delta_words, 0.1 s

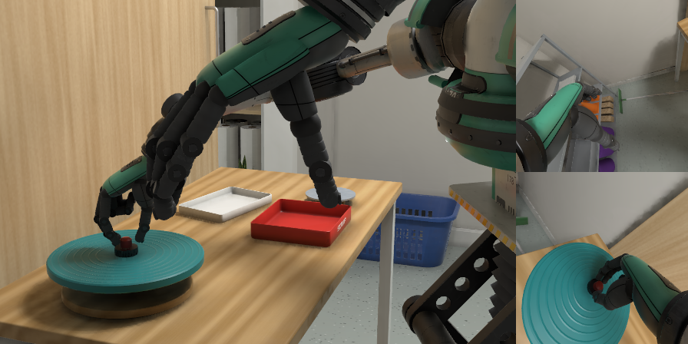R -221 390 1118, 1 100 1, -100 1 -8, 23, tips 15 28 124, 24 66 125, 6 66 125, -10 40 67, -21 39 60. L -8 142 496, 0 100 0, 100 0 5, 96, tips 15 12 123, 21 -106 124, 4 -106 125, -13 -107 122, -28 -104 102. Base. Camera 1292, 0 25 97, 100 1 0

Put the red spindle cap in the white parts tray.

R down 7 tipaway 0 close 1t500500500i500500500r500500500l500500500 L right 0 B500500500
